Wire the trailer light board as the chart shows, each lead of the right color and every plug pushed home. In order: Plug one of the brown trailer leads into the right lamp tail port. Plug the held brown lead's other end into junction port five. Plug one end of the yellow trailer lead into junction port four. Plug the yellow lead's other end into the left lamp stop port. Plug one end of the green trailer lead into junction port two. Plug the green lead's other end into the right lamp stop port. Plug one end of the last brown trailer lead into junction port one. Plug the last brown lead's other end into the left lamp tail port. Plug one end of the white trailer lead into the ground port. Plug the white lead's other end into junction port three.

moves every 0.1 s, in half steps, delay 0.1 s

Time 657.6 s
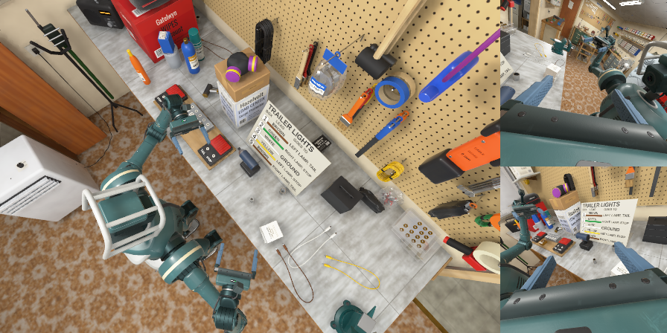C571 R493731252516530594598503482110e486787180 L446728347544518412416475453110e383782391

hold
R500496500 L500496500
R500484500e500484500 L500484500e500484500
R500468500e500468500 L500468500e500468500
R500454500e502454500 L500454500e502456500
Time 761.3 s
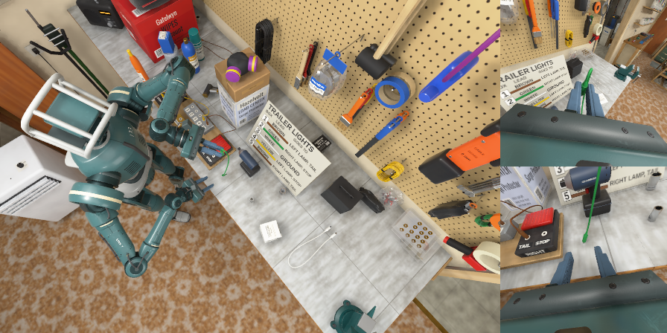C571 R450801332563555556567500425040e381777235 L477699331590538479478500402011e435695415

hold
hold
hold
hold
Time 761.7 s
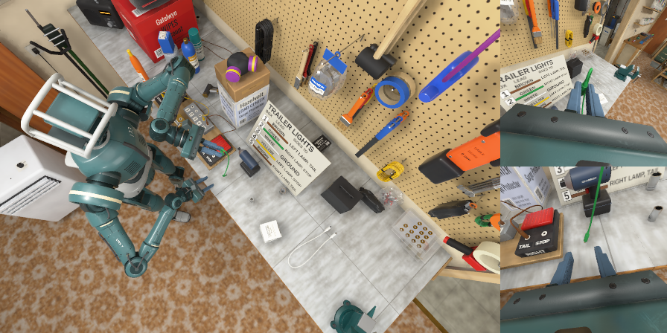C571 R450801332563555556567500425040e381777235 L477699331590538479478500402011e435695415

hold
hold
hold
R515506509505500507500
R530514517510500514500
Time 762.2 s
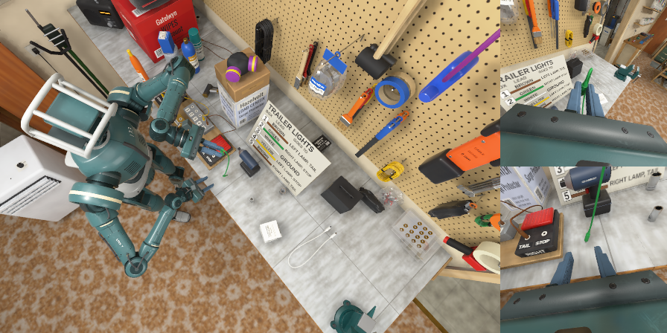C571 R450801332563555556567500425040e381777235 L477699331590538479478500402011e435695415

R543524523515500519500 L502500500
R546530528520500524500e541498523
R542528527522500526500
R537524522520500524500
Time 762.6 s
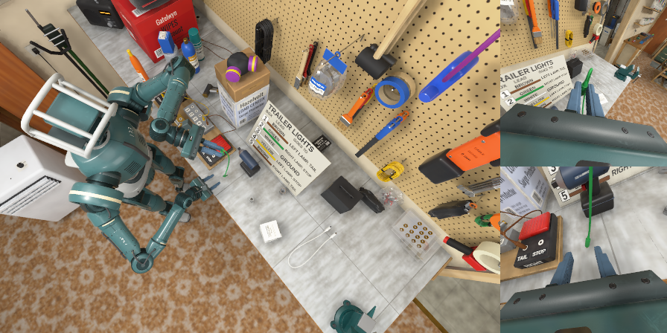C571 R457805336556556561566514426040e388777239 L478699331590538479478500402011e435695415

R531522519517500519500
R525522518514500514500
R520520515509500508500
R512516514504500503500
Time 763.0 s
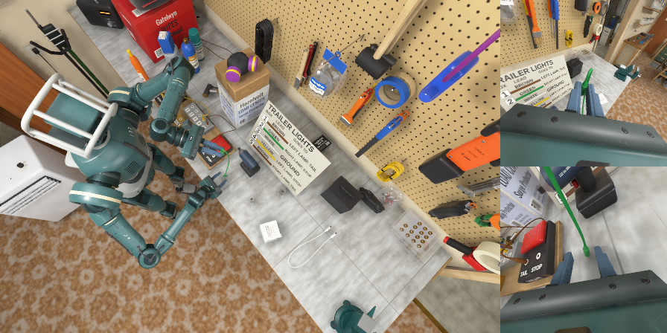C571 R466812342546555569561537430040e395777244 L477699331590538479478500402011e435695415

R505508509
hold
hold
R501500494500500500460
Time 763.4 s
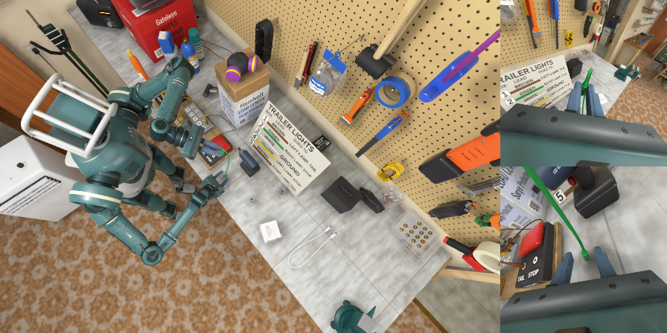C571 R467814344545555570561539431040e396778246 L477699331590537479478500402011e435695415

R504500490
hold
hold
hold
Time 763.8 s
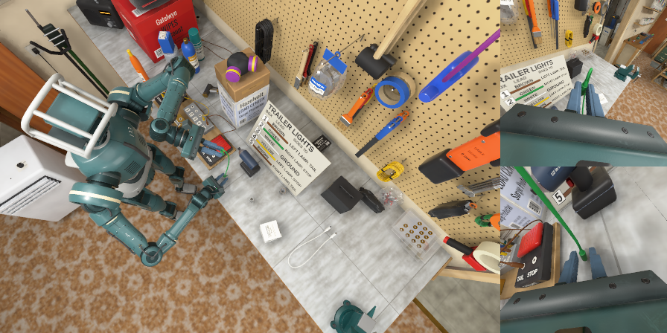C571 R468814343545555570561539431017e396777245 L477699331590538479478500402011e435695415

hold
hold
hold
R500490500 L510522516505500497500
R500476498498500502500 L519548533509502493500
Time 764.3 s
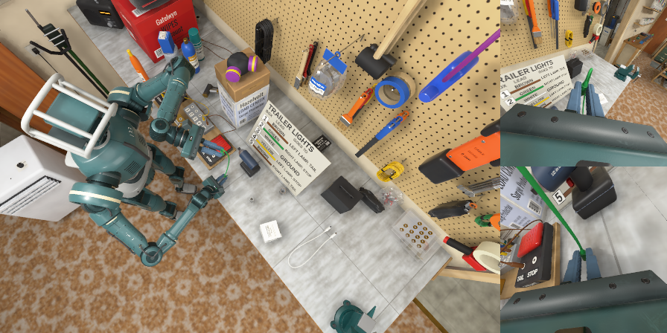C571 R468814343545555570561539431010e396777245 L477699331590538479478500402011e435695415

R501456496496502501500 L530570552513504492500
R501438492494504501500 L538586563516506490500
R501422482488508500500e514464486 L542590568514510490500
R505408472484514497500e520454487 L538584567511512494500
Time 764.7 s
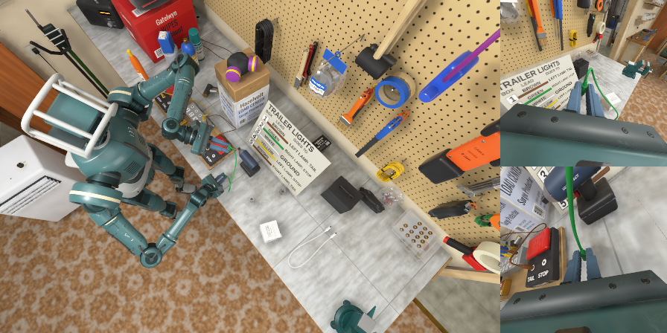C571 R468805342546557568559537429010e397774244 L484713341592533480476510404011e437703427

R510398465481522495500e524450490 L522562564507514497500
R517390458479528492500 L505540558502516500500
R520386455480530489500 L491524553499516506500
R521384459482528485500 L481516552494516509500e453520575
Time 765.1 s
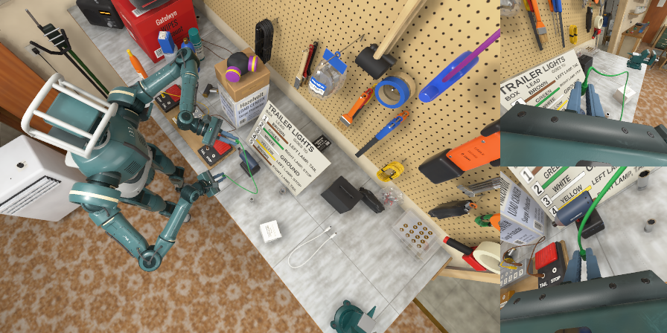C571 R470783334558563551548524416010e402764241 L489727355591532472466516407011e434714445

R518382462485528481500 L477518551492514513500
R518382466487526482500 L477522553491514515500
R512398474488522484500 L480524545492512513500
R509414479490518486500 L486524538492510511500
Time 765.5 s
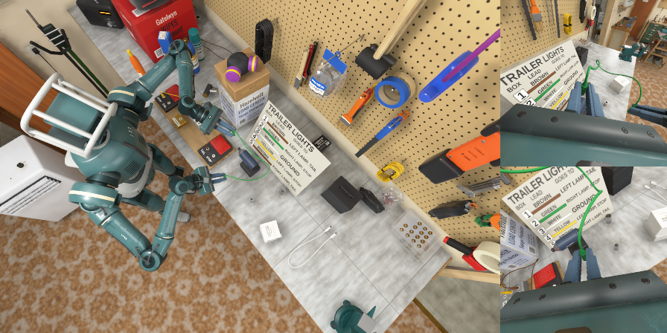C571 R475757325574560530531508405010e409751243 L485732367584537461455508411011e423719461

R507438483494512489500 L492520527492508509500
R504458488497508491500 L495514519495506507500
R503478494499504496500 L498508510
hold
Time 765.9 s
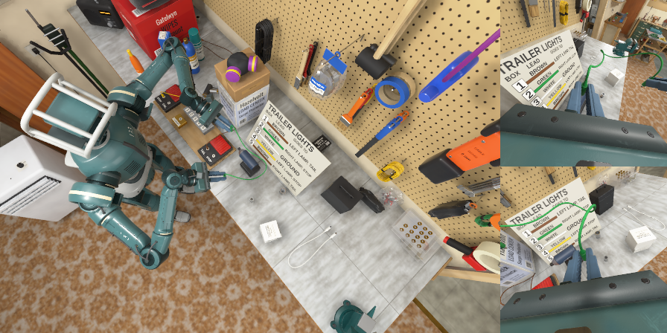C571 R476743322581555519522501403010e412744245 L483736373579540454449501414011e415724469

hold
hold
hold
B498499506
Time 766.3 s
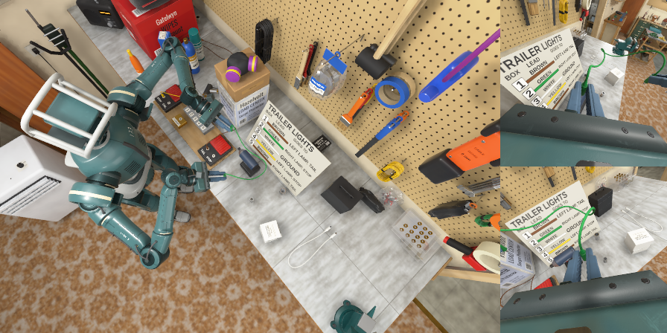C571 R476741321582554518521500402010e412743245 L483736374578541453449500414011e414724470

L500500500 B494498518
B490496533
B486494547
B483492558
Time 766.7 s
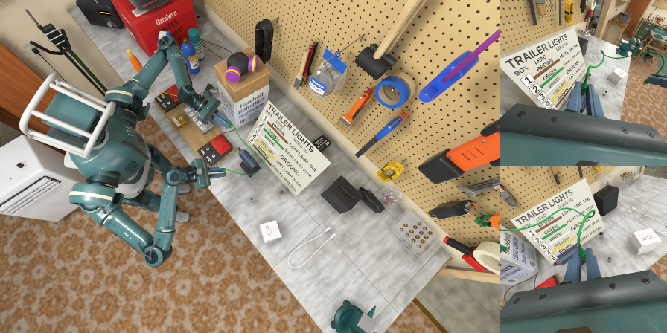C571 R476742327581554523527501404010e415743248 L479736380581541458453500412011e406724472

B481491566
B479490570
B479490570
B480491568
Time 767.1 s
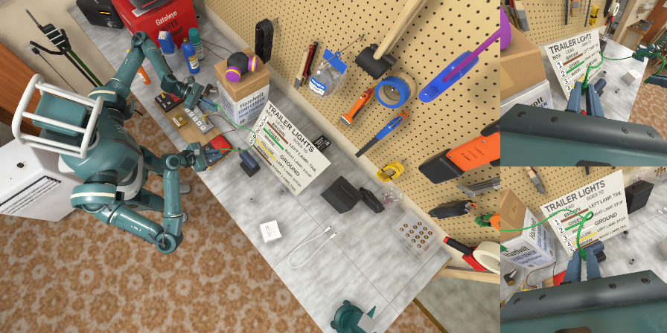C571 R469741350575554538545500411010e426743260 L463736402587541474471500404011e373724478

B482491563
B484493554
B488495542
B492496529
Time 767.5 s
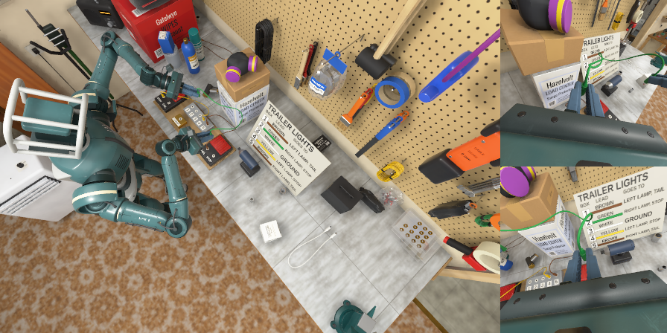C571 R459741370567554552561500421010e433743274 L442736420591541491490500400011e340724478

B496498514
hold
hold
hold
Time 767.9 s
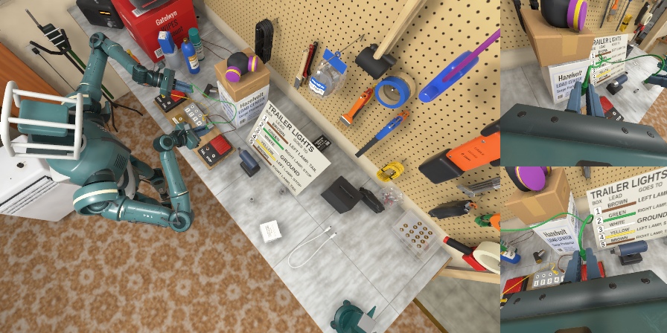C571 R455741375564554555565500424010e435743278 L436736424591541496496500400011e330724476

hold
hold
R500502500 L494502487499510492500
R498504498 L486504473499522484500
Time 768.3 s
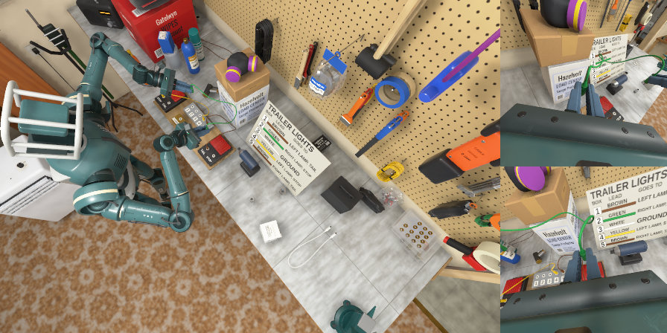C571 R456741375564554555565500424010e435743278 L436736424591540495495500400011e331724477

R496508497 L475506457496534473500
R497510495 L466508446495540467500
R497510495 L463512441495542467500
R497510495 L463512443497540469500
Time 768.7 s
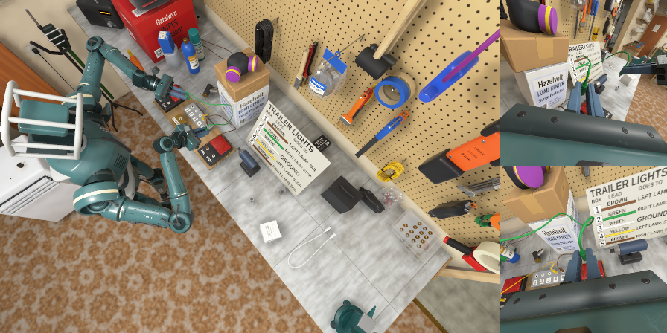C571 R455743375564554555565500424010e435744277 L432738416594523475474501404011e322731478

R496510497 L467512454498532475500
R496508497 L474510463499524484500
R498506498 L479508470498520486500
R499506496 L482508475498518486500
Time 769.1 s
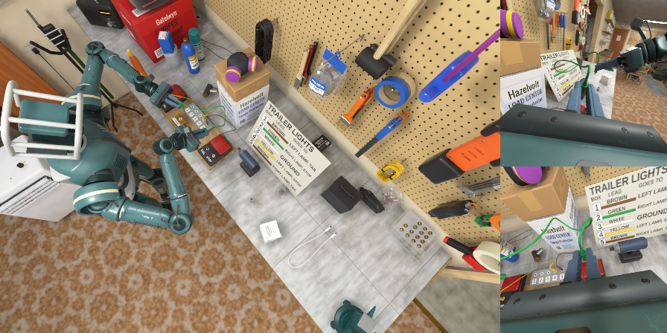C571 R454745374564554555565500424010e434746276 L424740405587505451451507413011e317738478

R496506497500502500500 L480512476498516486500
R497506495 L474516471499520484500
R495510495 L467522468497524481500
R493516491 L462538473497522483500
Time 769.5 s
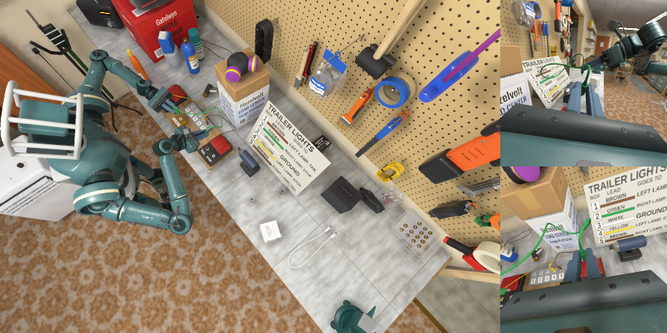C571 R453746373564554555565500424010e434746276 L419743399579494439440513421011e315749476

R490522488 L459558481497520483500e474538488
R490522488 L467572503497506493500e467516491
R490524488500502500500 L485584540500486512500e456490495
R491522490 L500582561502472523500e452486494
